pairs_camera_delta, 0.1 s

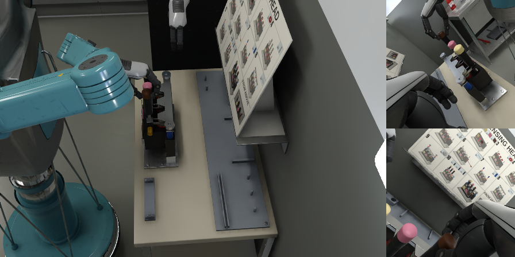R -126 -95 1141, 29 62 73, 96 -19 -22, 21, tips 15 28 124, 24 64 125, 6 64 125. L -53 -278 1344, -1 64 77, -9 -77 64, 42, tips 15 -18 124, 24 -75 126, 7 -75 125. Base. Camera 1075, 2 -64 -77

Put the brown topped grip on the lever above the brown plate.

R: position x=-1 y=+13 z=+17 grip=-15 thumb thumb_x=+2 thumb_y=+20 thumb_z=-6 index index_x=-1 index_y=-7 index_z=-2 middle middle_x=+0 middle_y=-9 middle_z=-3 | L: position x=+0 y=+0 z=+0 grip=+1 thumb thumb_x=+0 thumb_y=+0 thumb_z=+0 index index_x=+0 index_y=+0 index_z=+0 middle middle_x=+0 middle_y=+0 middle_z=+0 | base forward=+0 left=+0 turn_left=+0.0
